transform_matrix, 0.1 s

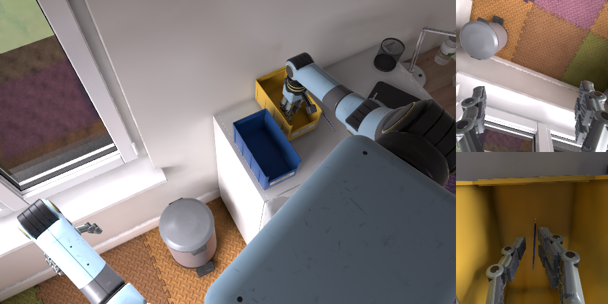R 405 -532 39, -2 0 -100, 33 95 0, 18. L 502 241 171, 0 0 -100, 0 100 0, 104. Camera 33 167 1171, 33 -34 -88, -74 -68 -2
right matrix: -0.945 0.326 -0.017 0.405 0.326 0.945 0.004 -0.532 0.017 -0.002 -1.000 0.039; gripper: 0.018
left matrix: -1.000 0.000 -0.001 0.502 0.000 1.000 0.000 0.241 0.001 0.000 -1.000 0.171; gripper: 0.104

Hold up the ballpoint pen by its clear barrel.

right matrix: -0.945 0.326 -0.017 0.405 0.326 0.945 0.004 -0.532 0.018 -0.002 -1.000 0.039
left matrix: -1.000 0.000 0.000 0.501 0.000 1.000 0.000 0.241 0.000 0.000 -1.000 0.171
